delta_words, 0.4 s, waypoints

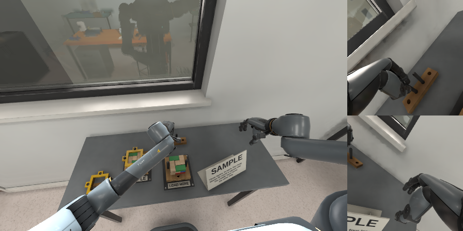R 349 523 368, -1 100 -1, -13 1 99, 62, tips 16 8 123, 27 86 125, 6 86 125, -13 40 66. L -21 629 444, 2 100 9, -22 9 -97, 3, tips 17 -35 123, 24 -55 125, 6 -54 124, -13 -40 65. Base. Camera 1517, 0 72 69, 100 0 0

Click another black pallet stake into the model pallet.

R right 0 open 1t500500500i500500500m500501500r500501499 L up 8 close 3t502483494i499509496m500509496r500500496
